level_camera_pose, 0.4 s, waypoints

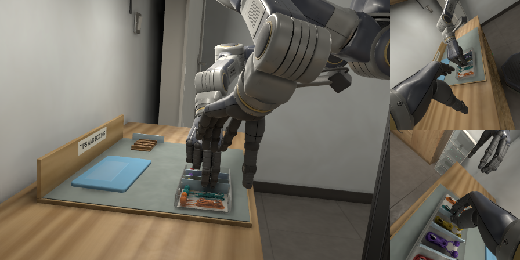R 51 269 760, -2 100 -9, -5 -9 -99, 0, tips 14 41 124, 23 54 125, 6 53 125, -10 43 56, -22 42 51. L 75 168 578, -6 98 19, 30 20 -93, 96, tips 15 12 123, 21 -106 124, 4 -106 125, -13 -107 122, -28 -104 102. Base. Camera 313, 2 21 98, 100 -8 0
R513567440498600491495491401000t500500500i500500500m500500500r500500500l500500500 L519542395494598519530520407096t500500500i500500500m500500500r500500500l500500500 B500500500

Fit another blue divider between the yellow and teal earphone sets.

R513567440498600491495491401005t500496500i500504500m500504500r500499500
